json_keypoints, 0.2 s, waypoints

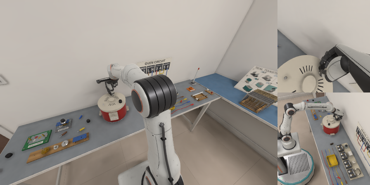R 715 98 174, -1 1 -100, 99 17 -1, 16, tips 20 48 176, 34 86 177, 8 83 177, -14 60 80, -31 59 72. Camera 21 123 682, 73 -30 -61, -38 -92 0
{"arm": {"points": [715.6, 97.6, 294.4, 697.1, 95.4, 174.5, 732.2, 101.5, 174.3], "thumb": [19.9, 47.7, 175.7], "index": [33.7, 85.8, 177.1], "middle": [8.1, 83.5, 177.3], "ring": [-14.5, 59.8, 80.0], "little": [-31.0, 59.3, 72.5]}}

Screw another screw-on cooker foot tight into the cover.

{"arm": {"points": [716.4, 99.4, 292.0, 704.2, 98.7, 172.1, 725.6, 100.0, 171.8], "thumb": [23.9, 72.9, 166.7], "index": [31.6, 75.9, 174.3], "middle": [7.8, 72.7, 172.4], "ring": [-14.7, 59.7, 79.7], "little": [-29.9, 58.4, 73.0]}}
